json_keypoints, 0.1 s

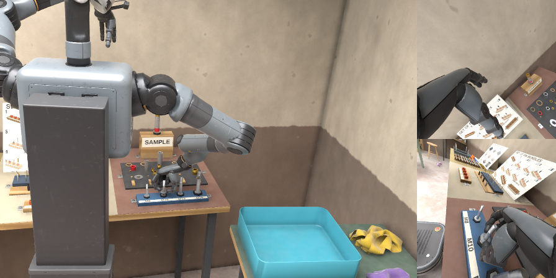R 389 -257 26, -20 12 -97, 47 88 1, 9, tips 17 28 108, 25 62 110, 6 45 65, -13 42 58. L 610 -21 574, 0 0 -100, -100 0 0, 96, tips 17 13 122, 29 -106 123, 6 -107 125, -18 -107 121. Camera -1084 -203 875, 92 -13 -38, -11 -99 9
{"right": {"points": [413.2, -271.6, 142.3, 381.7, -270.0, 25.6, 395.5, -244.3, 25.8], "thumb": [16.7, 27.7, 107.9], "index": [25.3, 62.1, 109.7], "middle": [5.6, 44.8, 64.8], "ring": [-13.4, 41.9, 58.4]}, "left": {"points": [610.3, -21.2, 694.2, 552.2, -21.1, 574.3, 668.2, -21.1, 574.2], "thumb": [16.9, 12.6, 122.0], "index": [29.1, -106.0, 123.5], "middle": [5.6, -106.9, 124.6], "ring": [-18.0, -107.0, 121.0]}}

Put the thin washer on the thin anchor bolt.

{"right": {"points": [413.0, -271.6, 132.8, 384.1, -266.4, 16.0, 393.6, -248.8, 16.1], "thumb": [18.8, 30.7, 106.9], "index": [24.3, 56.1, 106.7], "middle": [5.6, 44.8, 64.7], "ring": [-13.2, 41.1, 59.0]}, "left": {"points": [609.7, -21.1, 694.5, 551.6, -21.1, 574.5, 667.6, -21.1, 574.5]}}
